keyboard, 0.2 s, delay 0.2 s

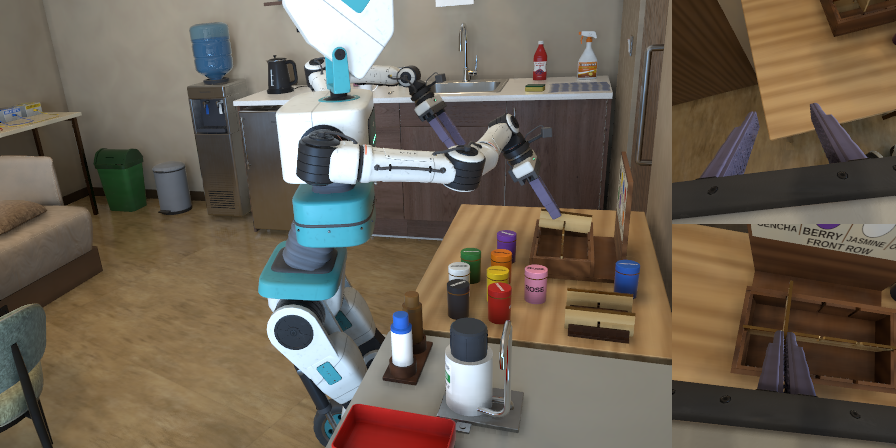R 524 560 1464, 48 86 -19, -35 0 -94, 3. L 338 448 1817, 51 82 -26, -46 0 -89, 70. Base. Camera 1459, -3 35 94, 100 8 0

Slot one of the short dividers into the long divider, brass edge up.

R> a1 f6 w1 k1 l2 x3
